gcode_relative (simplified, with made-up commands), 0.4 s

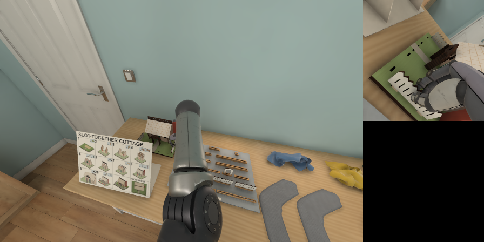R 265 -578 48, 6 4 -100, 100 0 6, 0, tips 13 34 104, 20 45 105, 4 45 105, -8 36 47. Base. Head -75 40. Camera 72 -84 711, 20 -74 -64, -96 -27 0

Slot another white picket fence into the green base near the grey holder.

G91 G1 X-0.2 Y0.0 Z-4.7
M100 (thumb) 0.7 3.0 -2.9
M100 (index) 0.0 -1.1 -1.0
M100 (middle) 0.0 -1.0 -1.0
